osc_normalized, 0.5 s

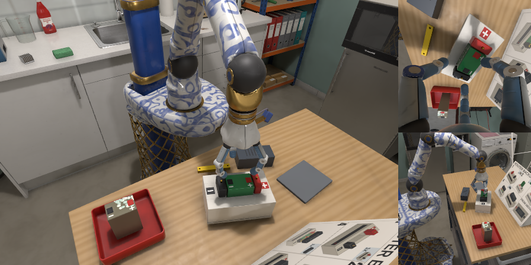R 473 -202 156, 5 -2 -100, 77 -64 6, 70, tips 0 -43 146, 37 21 146, -37 22 146. Camera 686 -561 623, -52 54 -66, 72 69 0

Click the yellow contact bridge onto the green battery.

[-0.587, 0.251, -0.168, -0.106, -0.205, 0.003, 0.54, 0.000, 0.067, -0.006, -0.063, -0.038, -0.009, 0.066, -0.038, -0.009]
